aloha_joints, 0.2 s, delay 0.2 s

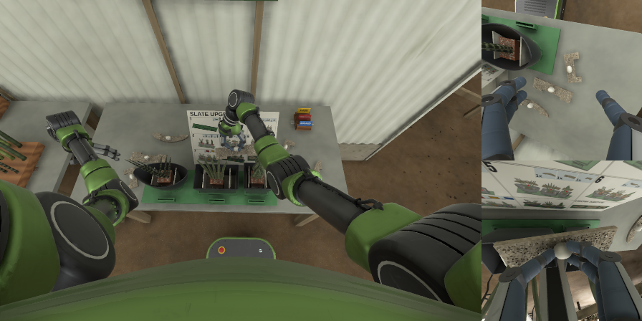R joints -23 34 54 33 -93 111, 546 33 209, -25 -20 -95, 17 -97 16, 16, tips 0 -18 145, 12 15 146, -12 14 146. L joints 42 26 70 -22 -85 -126, 471 593 222, -4 -27 -96, -13 96 -27, 107, tips 0 63 145, 12 -62 147, -12 -62 147. Torso joints 837. Base. Camera 97 4 1021, 43 1 -90, 2 -100 0
[0.732, 0.458, 1.219, -0.383, -1.476, -2.208, 0.85, 0.000, 0.063, 0.145, 0.012, -0.062, 0.147, -0.012, -0.062, 0.147, -0.407, 0.585, 0.937, 0.583, -1.620, 1.931, 0.13, 0.000, -0.018, 0.145, 0.012, 0.015, 0.146, -0.012, 0.014, 0.146, 0.837, 0.000, 0.000, 0.000]

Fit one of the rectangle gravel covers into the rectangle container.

[0.732, 0.456, 1.223, -0.383, -1.478, -2.207, 0.85, 0.000, 0.062, 0.145, 0.012, -0.061, 0.147, -0.012, -0.063, 0.146, -0.563, 0.565, 0.863, 0.630, -1.369, 2.101, 0.01, 0.000, -0.007, 0.141, 0.012, 0.004, 0.141, -0.012, 0.005, 0.142, 0.837, 0.000, 0.000, 0.000]
